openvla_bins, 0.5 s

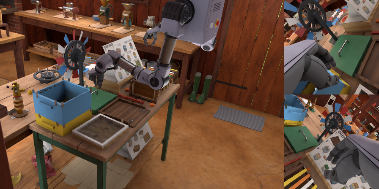R 54 -372 1944, -18 87 46, -98 -17 -5, 23, tips 15 28 124, 22 66 125, 5 66 125, -11 40 66, -27 37 59. L -268 -59 1630, -10 87 49, 50 46 -73, 22, tips 15 -28 124, 22 -66 125, 5 -66 125, -11 -40 66, -27 -38 60. Base. Camera 962, 8 -89 -46

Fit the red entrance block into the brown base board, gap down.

128 128 129 128 128 128 63 128 128 128 128 128 128 128 128 128 128 128 128 128 128 128 128 128 128 128 128 128 59 128 128 128 128 128 128 128 128 128 128 128 128 128 128 128 119 154 86
